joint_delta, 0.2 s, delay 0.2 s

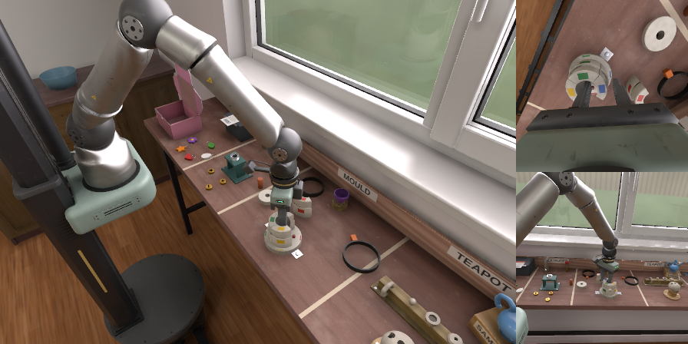R joints 53 38 2 101 -1 41 -4, 370 -416 69, 1 1 -100, 73 68 1, 40. Torso joints 494. Base. Camera 19 -872 689, 40 66 -63, 83 -56 -5

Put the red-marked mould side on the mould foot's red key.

R439485478454510560601500 B500500500
